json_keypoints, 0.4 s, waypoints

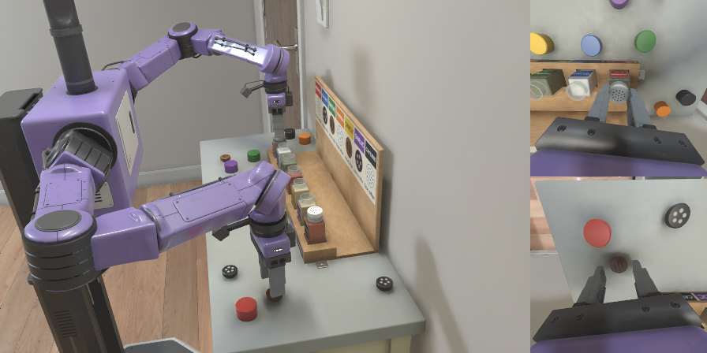R 408 -376 46, 0 0 -100, -18 98 1, 47. L 518 203 111, 1 0 -100, 16 99 0, 32. Base. Camera 340 -1089 660, 9 88 -47, 99 -13 -7
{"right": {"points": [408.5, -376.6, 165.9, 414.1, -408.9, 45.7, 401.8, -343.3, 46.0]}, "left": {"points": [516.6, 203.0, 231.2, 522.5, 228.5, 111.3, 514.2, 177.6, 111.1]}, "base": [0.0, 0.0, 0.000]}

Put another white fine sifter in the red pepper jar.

{"right": {"points": [410.8, -376.2, 165.3, 416.1, -408.5, 45.2, 403.8, -342.9, 45.5]}, "left": {"points": [518.3, 203.8, 228.1, 520.4, 213.8, 108.1, 517.2, 194.1, 108.1]}, "base": [0.0, 0.0, -0.001]}
